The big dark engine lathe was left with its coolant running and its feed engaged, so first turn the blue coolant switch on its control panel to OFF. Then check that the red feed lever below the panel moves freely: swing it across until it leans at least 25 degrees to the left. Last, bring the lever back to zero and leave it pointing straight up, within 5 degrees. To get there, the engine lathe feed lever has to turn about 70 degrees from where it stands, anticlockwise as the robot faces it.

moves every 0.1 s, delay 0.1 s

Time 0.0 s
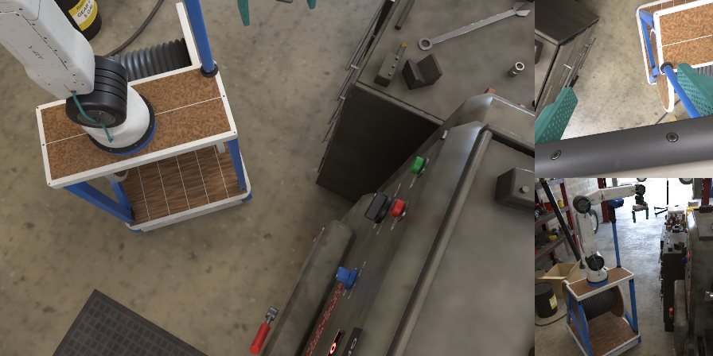C574 R505652370500600500404500471110

hold
R500501498500500498500
R500503494500500496500
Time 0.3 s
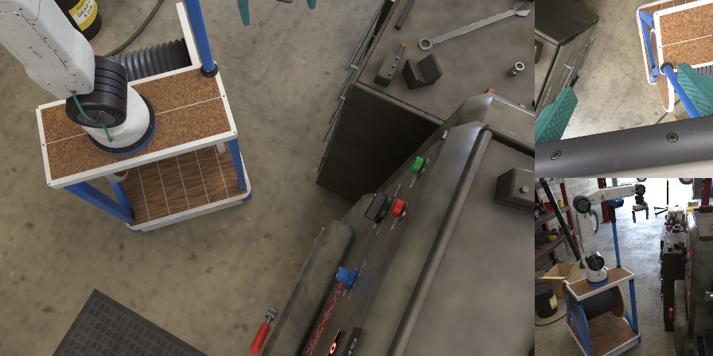C574 R505652370501600500404501471110

R500507487499501492500
R501511479498501487493
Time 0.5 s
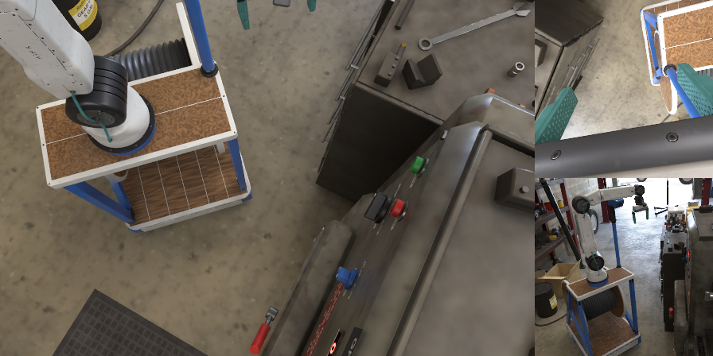C574 R505653368505600500404504471110

R501514473497501484500
R502515471496501482486
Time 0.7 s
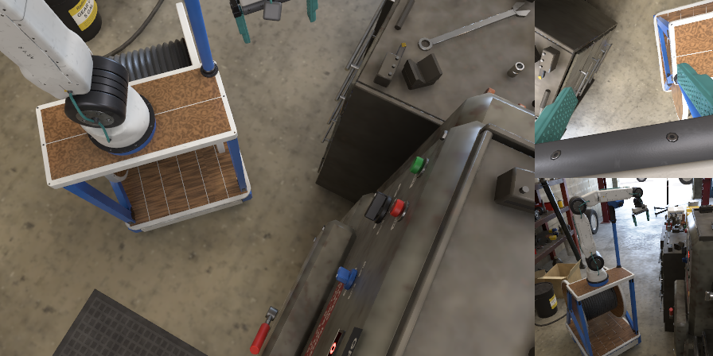C574 R506656363516599498405514472110

R502515469495501482500
R502515467494501482491
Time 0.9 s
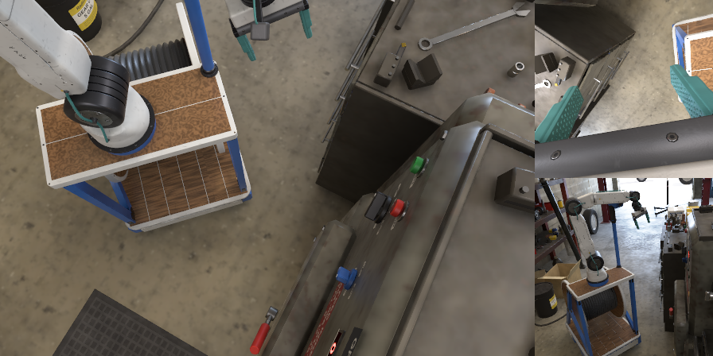C574 R506660356529596495408526472096

R503516466492501482500
R503515466491501482490
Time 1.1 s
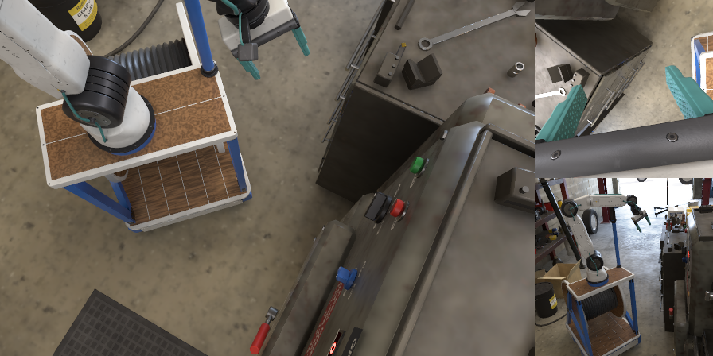C574 R507662351538592492411535471087

R503515464491501483500
R503516462491501484489
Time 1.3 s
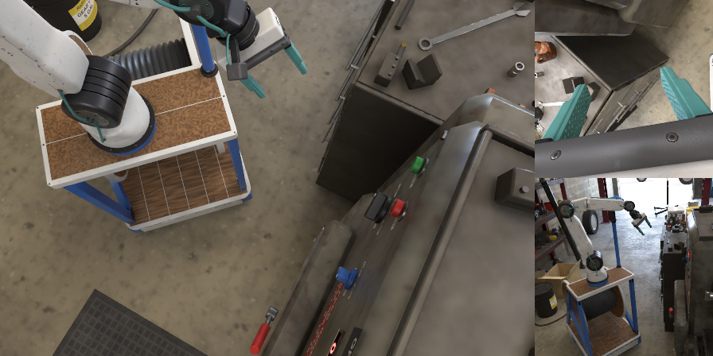C574 R507666343550585486416544469077

R504517461489502484500
R504517460488502484490
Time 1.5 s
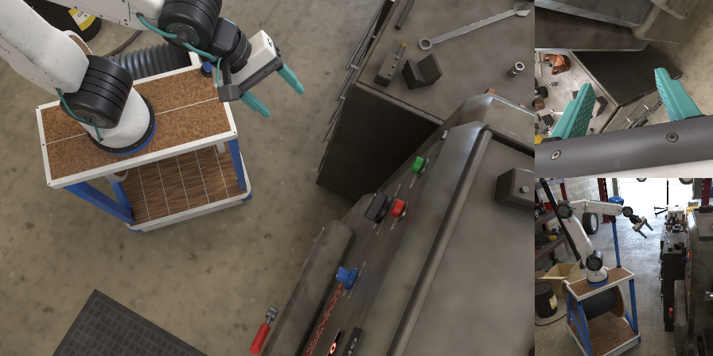C574 R508669335560578480421552467066

R505517458487501485500
R505518455487501486494
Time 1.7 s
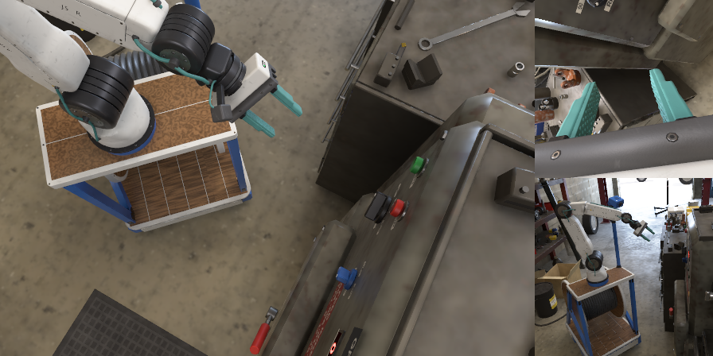C574 R509673326568568473428558463056

R505520453486501487500
R506520450485501487500
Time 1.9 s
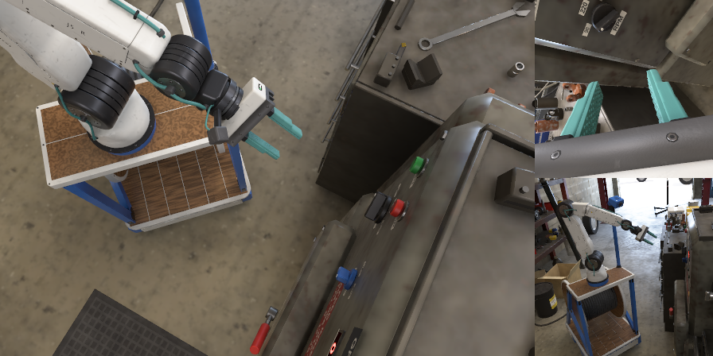C574 R511678314576554465435563456050

R507520449486501488500
R506520448486501488500
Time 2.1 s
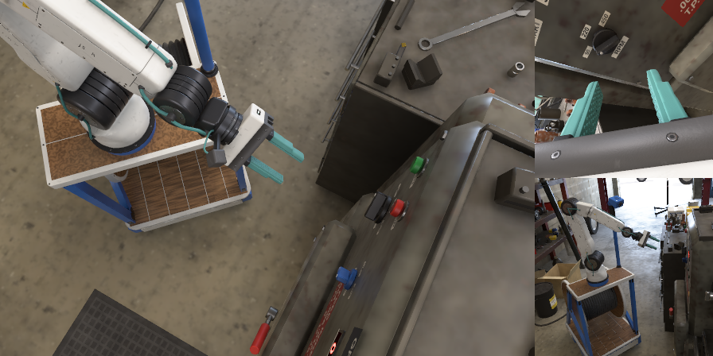C574 R512682304581543459441563449050

R507520448486500488500
R509520449486500488500
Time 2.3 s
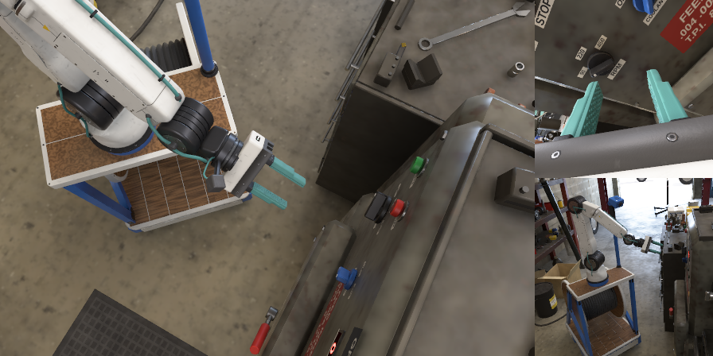C574 R514687293584531455447563443050

R509520453487500488500
R509517457488499488500
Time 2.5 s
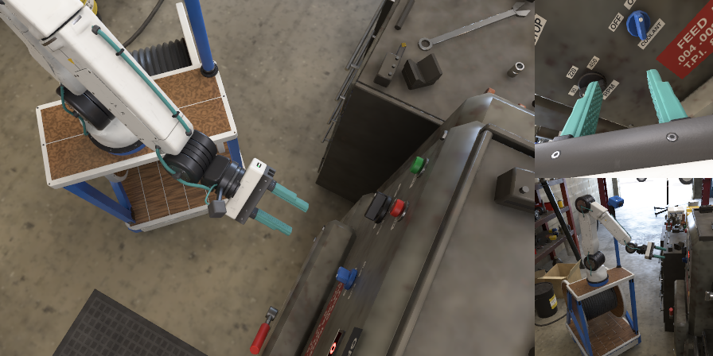C574 R516691282586519453453561436050

R507513466490499490500
R505509478493500493500
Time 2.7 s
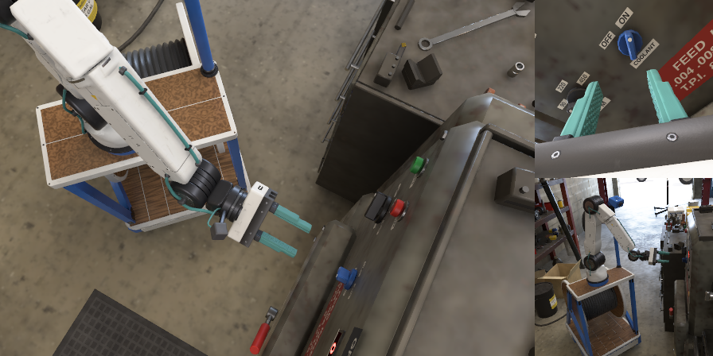C574 R518695273588507453458559431050

R503504489496500496500
hold
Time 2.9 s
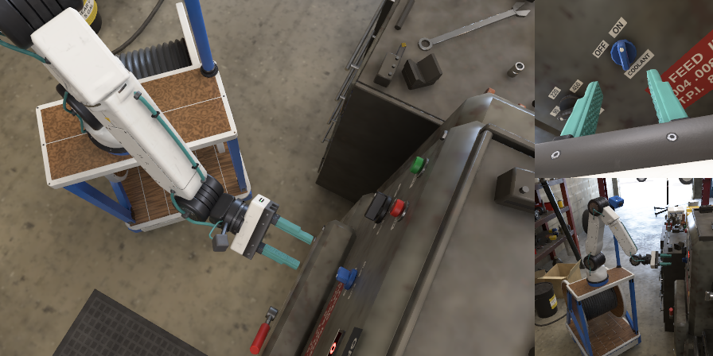C574 R518696270588502453461558429050

hold
R500499500
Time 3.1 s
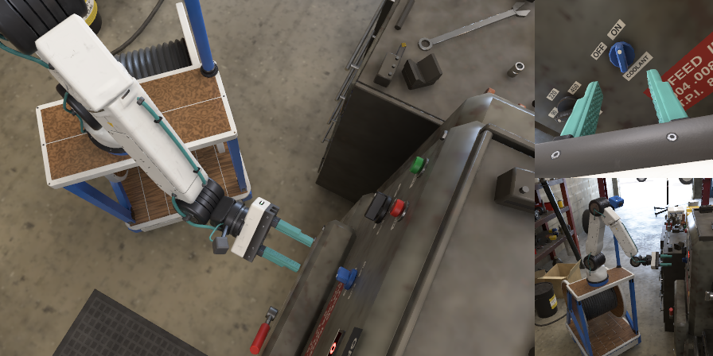C574 R519696268588500453461557428050

hold
R501500500
R505500498
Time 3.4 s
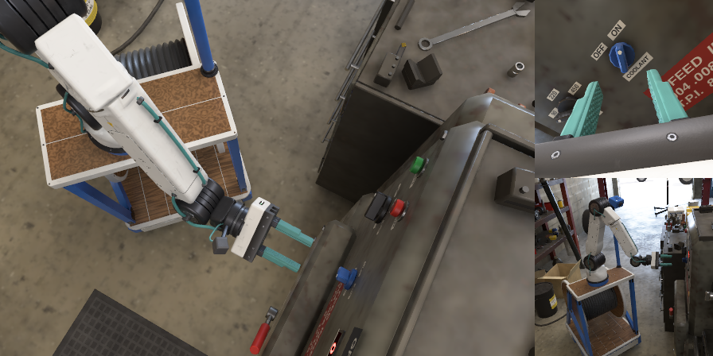C574 R519696268588500453461557428050

R510499495
R518499491
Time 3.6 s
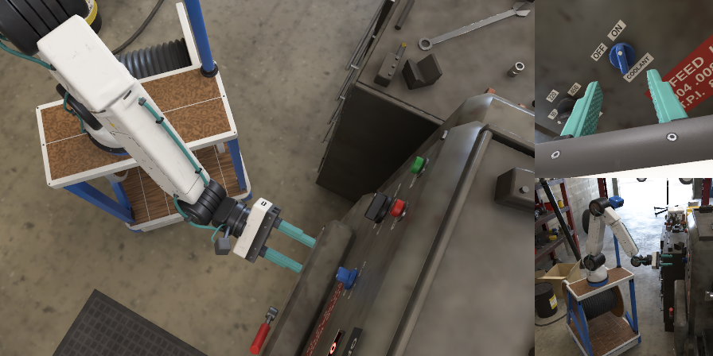C574 R520696268588500453461557428050

R524500488501501499500
R528500485
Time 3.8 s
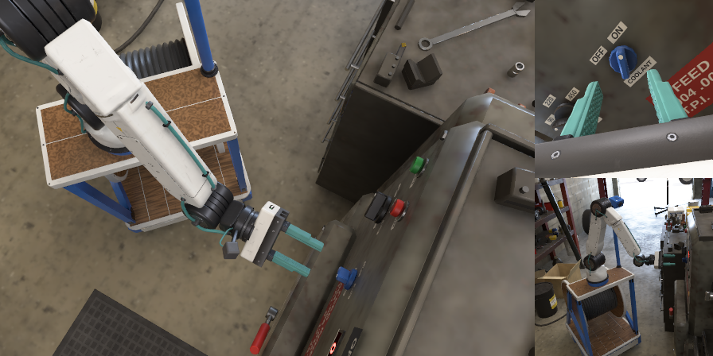C574 R525696265588500453461558428050

R528499486
R522500488
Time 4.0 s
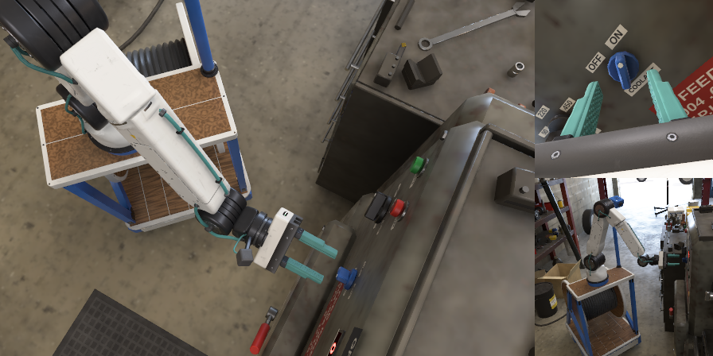C574 R531696262588500452461558429050

R515500492500500500460
R508500496500500500460
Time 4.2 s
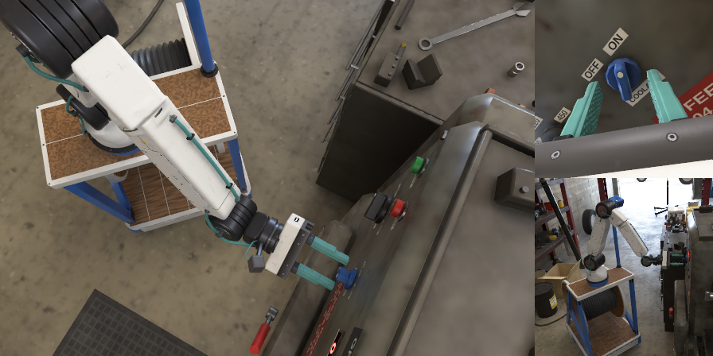C574 R535696260588500452461558429050

R503499499500500500460
hold
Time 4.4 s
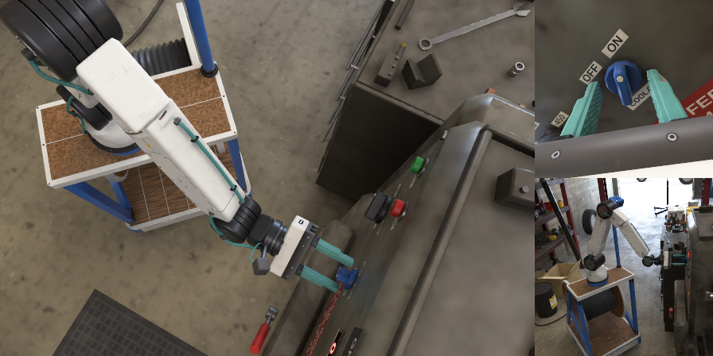C574 R537696259588500452461558429050

hold
R500500500500500500474
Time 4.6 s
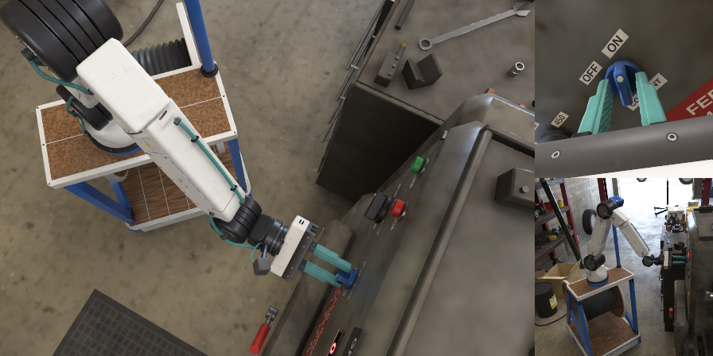C574 R537696259588500452461558429026

hold
hold
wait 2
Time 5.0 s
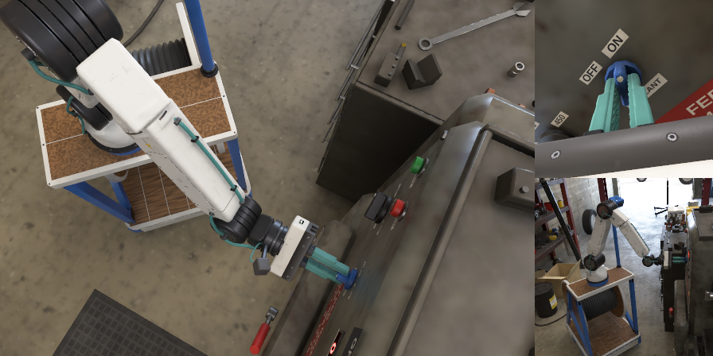C574 R537696259588500452461558429011

hold
hold
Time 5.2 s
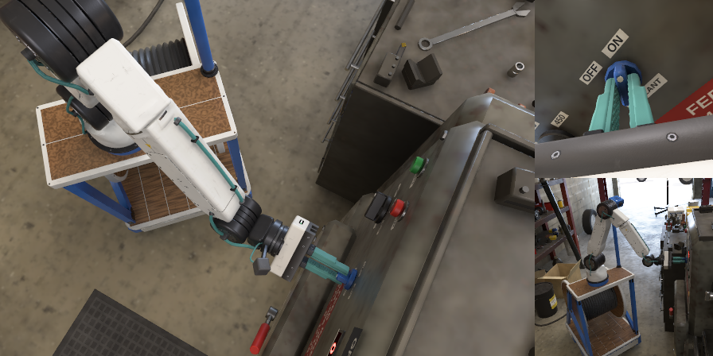C574 R537696259588500453461558428011

hold
R500500500497500502500
R500500500492500505500
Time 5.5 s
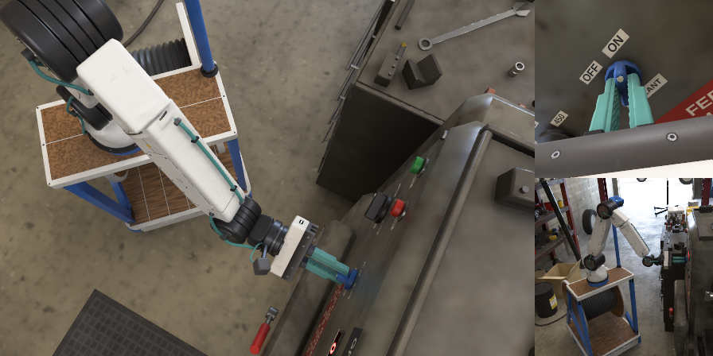C574 R537696259588500453461557428011

R500500500483500510500
R500500500475500514500
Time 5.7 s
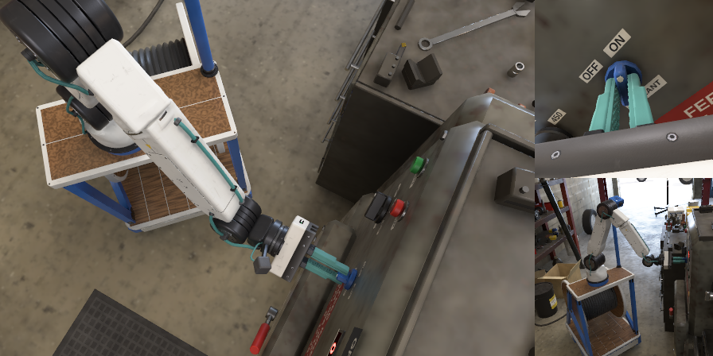C574 R537696259588500453460554426011

R500500500470500517500
R500500500467500518500
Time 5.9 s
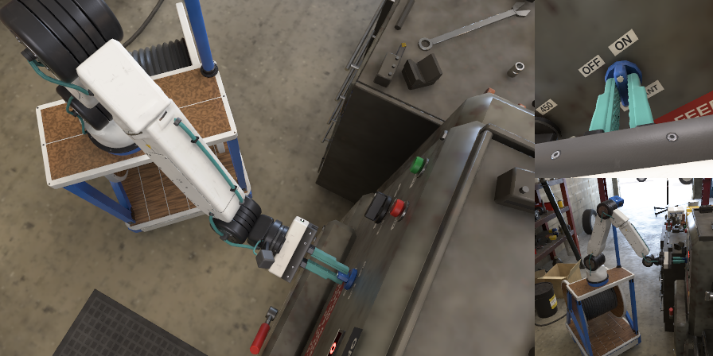C574 R537696259588500453455533417011

R500500500466500519500
R500500500467500518500
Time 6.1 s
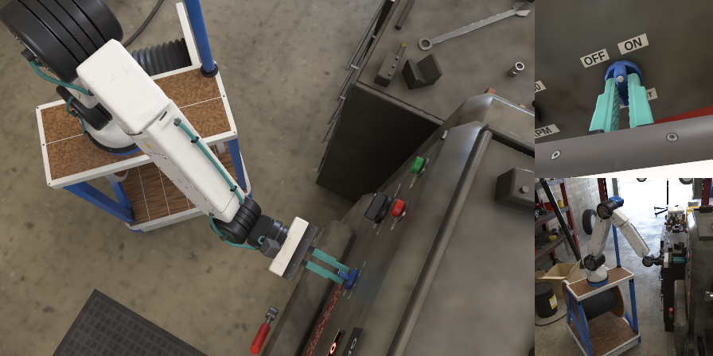C574 R537696259588500453453505412011

R500500500469500517500
R500500500472500515500
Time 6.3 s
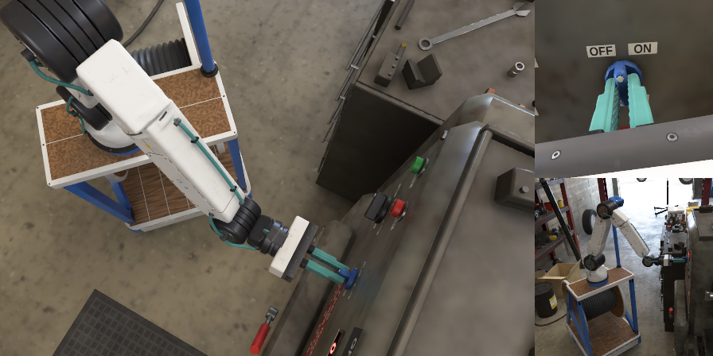C574 R537696259588500453454477414011

R500500500480500511500
R500500500487500507539
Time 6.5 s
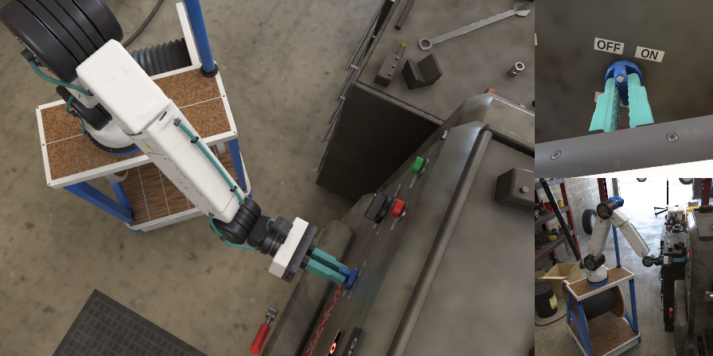C574 R537696259588500453458454422011

hold
R500500500498500501500
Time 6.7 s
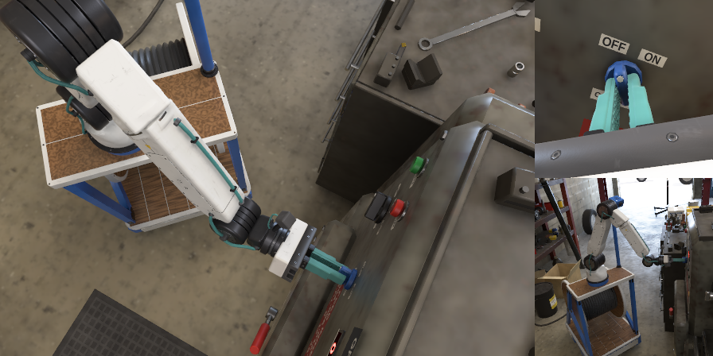C574 R537696259588500453461445426011

hold
hold
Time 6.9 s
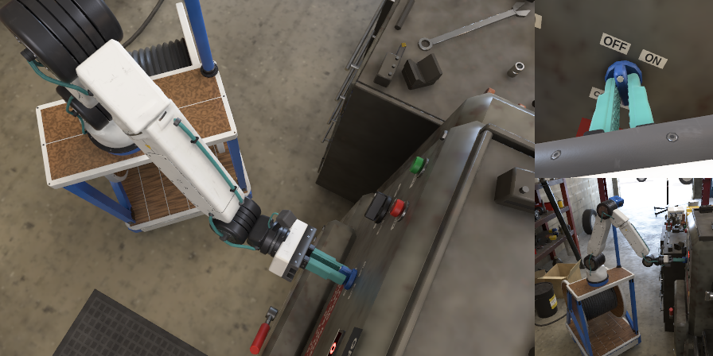C574 R537696259588500453461442428011

hold
hold
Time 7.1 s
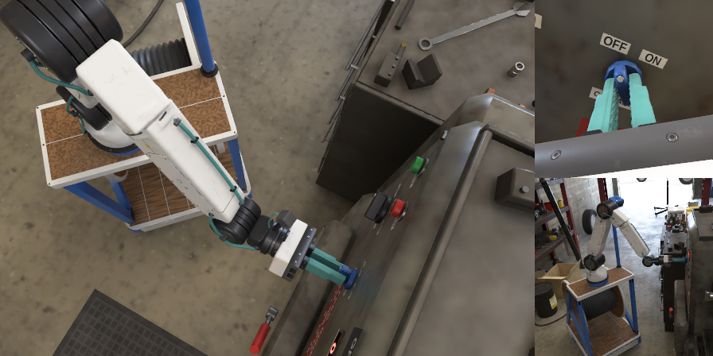C574 R537696259588500453462442428028

hold
hold
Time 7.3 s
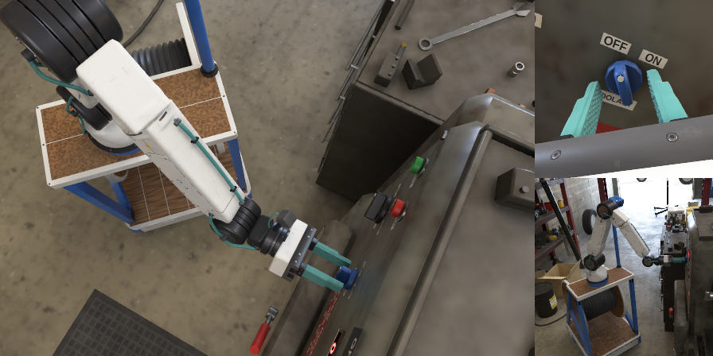C574 R537696259588500453462442428050

hold
R493500504
R484502507501501500500
R472507509505501499500
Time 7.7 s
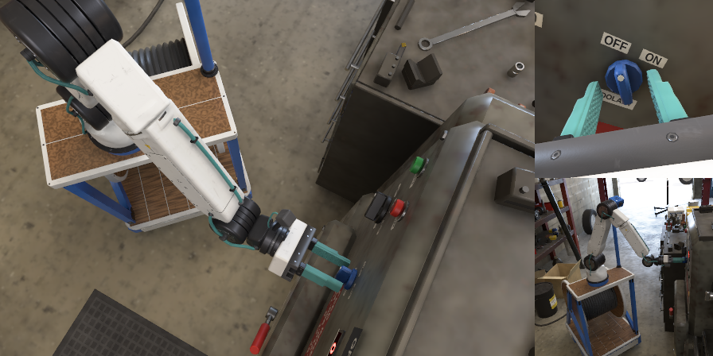C574 R537696259588500453462442428050

R463513509509500498500
R460520505514500497500
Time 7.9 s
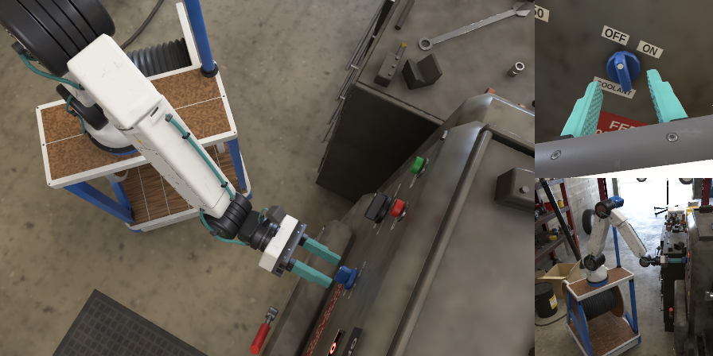C574 R532697261588501452461443428050

R462526500517500497500
R466531494518500496500
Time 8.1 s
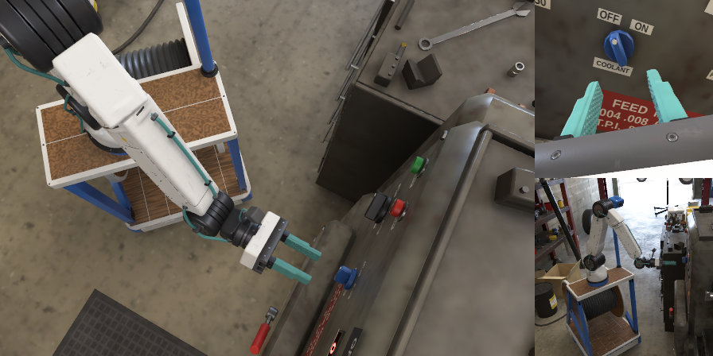C574 R521702263588504453460453421050

R469533490519500496500
R472536487519500496500
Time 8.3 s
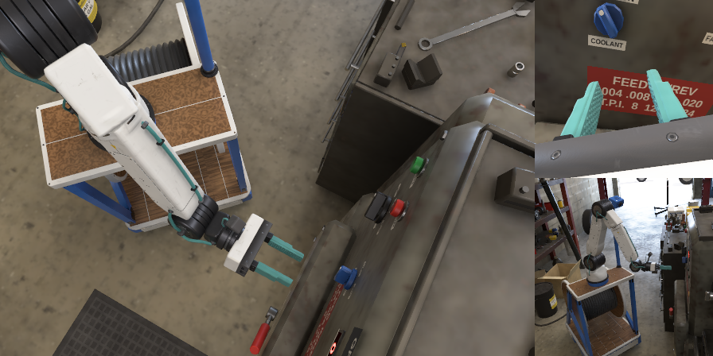C574 R513708262588508453459465416050

R474536486518500496500
R477537484518500497500
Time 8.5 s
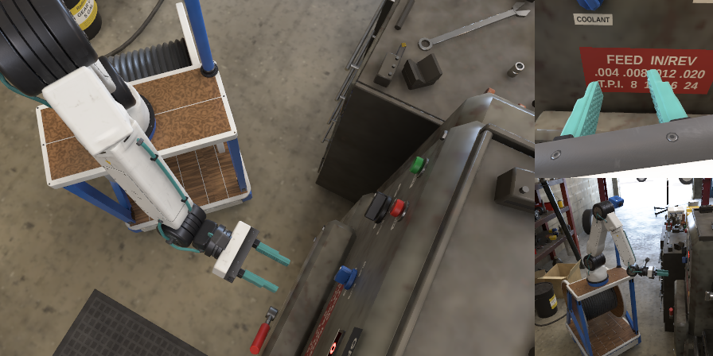C574 R508714260588511455458476412050

R478536483519500497500
R479537482519500496500
